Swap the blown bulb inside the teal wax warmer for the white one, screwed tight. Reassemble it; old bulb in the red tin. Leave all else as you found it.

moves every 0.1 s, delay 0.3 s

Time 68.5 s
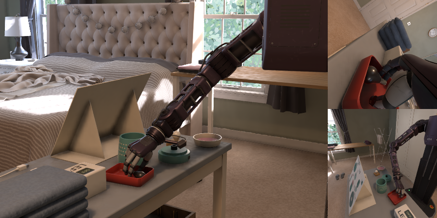C513 R476624570460592501446477419040t512513604i520566606m505565605r492533554l482533548e548547617

Rr500500501
hold
hold
R500489499t500498500i500502499m500503500
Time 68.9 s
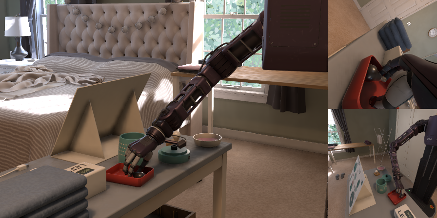C513 R476624570460592501446477419040t512513604i520566606m505566605r492534555l482533550e548547617

R500479499
R499469499i500502500
R501466501
R503462507499502499500
R507461516499505498500e498458522
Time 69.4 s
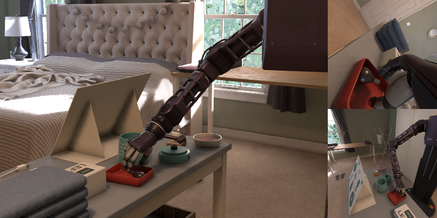C513 R476619570460592501446477419044t512512604i520567605m505568605r492534556l482533550e547543619

R512469529498509496500
R516479541497512494500
R519490549497514493500
R519494551497515493500
